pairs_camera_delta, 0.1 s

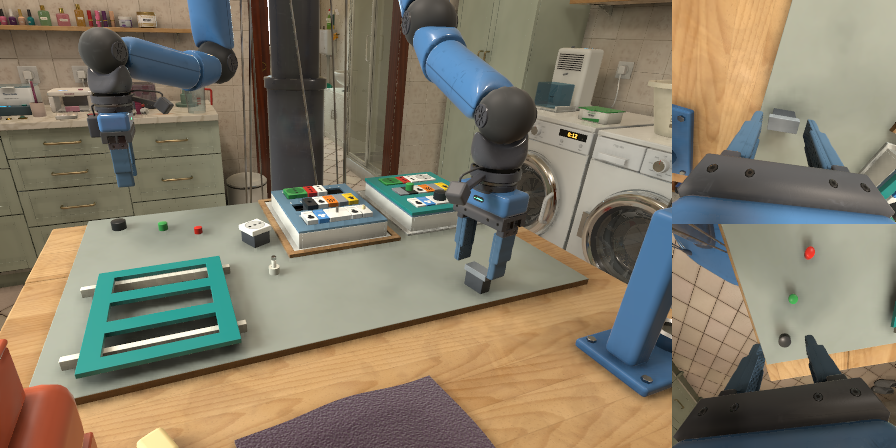R -405 -95 824, -2 91 41, 34 39 -86, 58. L 224 57 665, -2 91 41, -49 -37 79, 58. Base. Camera 386, 2 -91 -41

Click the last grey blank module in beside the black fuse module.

R: position x=+0 y=+0 z=+0 | L: position x=-1 y=+10 z=+4 rotation rx=+0.0 ry=+0.4 rz=+0.2 grip=-27 | base forward=+0 left=+0 turn_left=+0.0
